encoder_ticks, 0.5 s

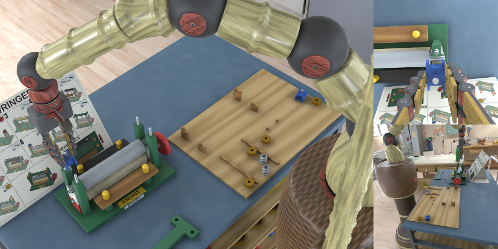R joints -34 40 22 61 -1 57 38, 639 409 1105, -1 -2 -100, 5 100 -2, 29. Torso joints 413. Base. Camera -245 782 2110, 52 -47 -71, -70 -71 -4
1660,2505,2302,2743,2037,2698,2477,29,413,0,0,2048

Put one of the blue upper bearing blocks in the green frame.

1660,2535,2320,2738,2039,2645,2476,19,413,0,0,2048
